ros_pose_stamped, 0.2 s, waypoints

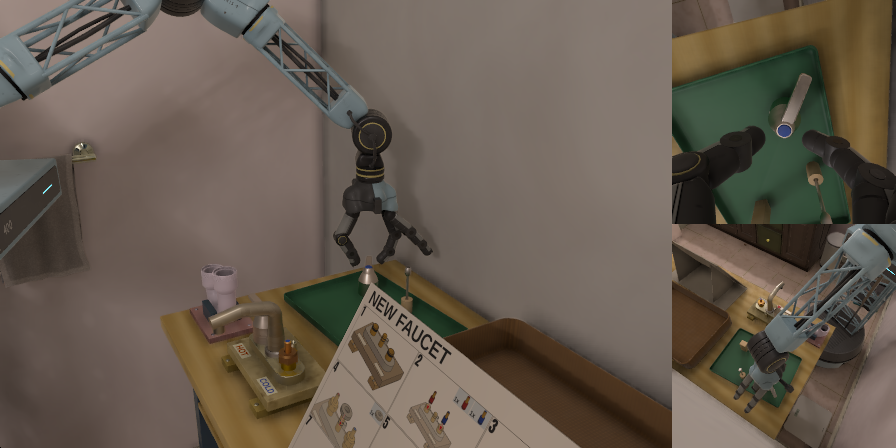R 813 177 897, -1 0 -100, 99 11 -1, 37, tips 0 -31 175, 30 125 157, 0 29 178, -30 125 156. Camera 597 -1047 1453, 11 93 -36, 99 -12 -1
pose: {position: {x: 0.8128, y: 0.1767, z: 0.8966}, orientation: {x: -0.667, y: -0.745, z: 0.002, w: 0.003}}
gripper: {position: 0.0369}
thumb: {thumb_x: 0.0000, thumb_y: -0.0312, thumb_z: 0.1754}
index: {index_x: 0.0303, index_y: 0.1247, index_z: 0.1571}
middle: {middle_x: 0.0000, middle_y: 0.0289, middle_z: 0.1778}
ring: {ring_x: -0.0303, ring_y: 0.1249, ring_z: 0.1562}

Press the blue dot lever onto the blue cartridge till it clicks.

pose: {position: {x: 0.8128, y: 0.1767, z: 0.8726}, orientation: {x: -0.663, y: -0.749, z: 0.000, w: 0.003}}
gripper: {position: 0.0365}
thumb: {thumb_x: 0.0000, thumb_y: -0.0310, thumb_z: 0.1754}
index: {index_x: 0.0303, index_y: 0.1238, index_z: 0.1574}
middle: {middle_x: 0.0000, middle_y: 0.0289, middle_z: 0.1776}
ring: {ring_x: -0.0303, ring_y: 0.1243, ring_z: 0.1564}
